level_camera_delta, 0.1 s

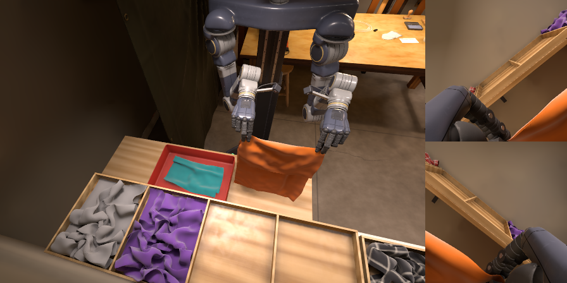R 77 612 470, -11 86 -50, -17 -51 -84, 0, tips 15 37 124, 24 47 125, 6 48 126, -10 43 56, -22 42 51. L 318 611 408, -19 86 -48, 31 51 80, 0, tips 14 -38 125, 24 -46 124, 6 -47 125, -10 -43 56, -22 -42 51. Base. Camera 1017, -6 80 60, 100 7 0

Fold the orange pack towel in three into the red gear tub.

R498488499499500500500t507544474i491480488m497479485r500500500l501499500 L498489499498501501501t507456474i492519489m497520486r500500500l500500500
